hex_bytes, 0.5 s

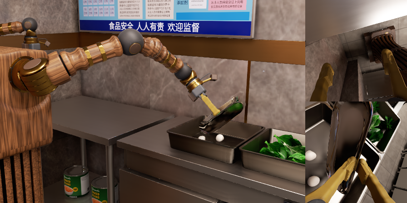R 250 370 1338, 60 73 -33, -22 -24 -95, 1. L -599 250 1744, 0 100 0, 79 0 -62, 100. Camera 536, 0 24 97, 100 0 0

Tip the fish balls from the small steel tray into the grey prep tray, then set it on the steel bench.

6AC73E5FBBB558B86FFFF800800800800800800000
